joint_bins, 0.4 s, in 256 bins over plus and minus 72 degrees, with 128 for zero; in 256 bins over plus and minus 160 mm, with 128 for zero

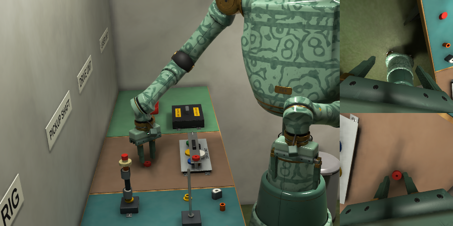R joints 7 40 -15 80 69 -91 -41, 357 -432 37, 1 1 -100, 95 -30 0, 37. L joints 13 -2 -17 97 55 -139 71, 388 136 125, 0 0 -100, 0 -100 0, 110. Torso joints 492. Base. Camera 1496 508 808, -75 -54 -38, -57 82 -6

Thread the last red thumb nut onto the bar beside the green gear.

131 124 126 118 122 136 121 87 128 128 128 128 128 128 128 255 128 128 128 128
